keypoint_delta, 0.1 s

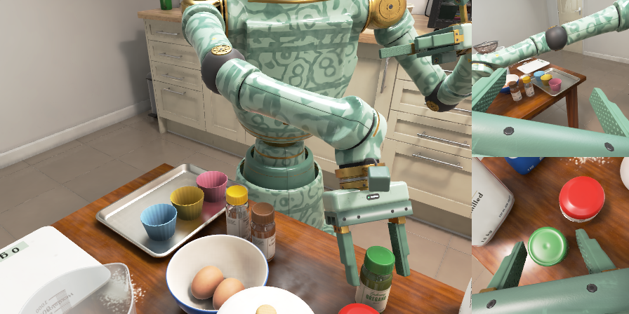R 189 398 369, 12 83 -55, -98 1 -19, 65. L 337 180 762, -97 7 -23, -19 36 91, 110. Camera 470, -1 49 87, 100 3 0

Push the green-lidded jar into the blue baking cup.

R501503499460500492539499507 L500500500
